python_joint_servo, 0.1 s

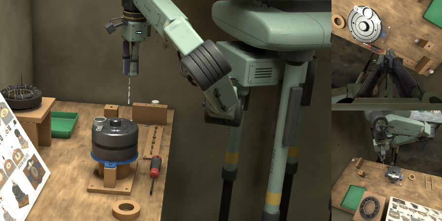R joints -57 121 46 115 40 108 -83, 490 -92 296, 0 0 -100, 5 -100 0, 8. Torso joints 598. Base. Camera 954 1372 768, -34 -87 -36, -94 34 6
arm.servo_j([-0.988, 2.112, 0.805, 2.014, 0.706, 1.888, -1.451])
arm.gripper.move(0.008)
torso.move(0.598)
base.move(0.000, 0.000, 0.000)

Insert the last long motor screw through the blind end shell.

arm.servo_j([-1.094, 2.127, 0.809, 1.990, 0.709, 1.904, -1.711])
arm.gripper.move(0.000)
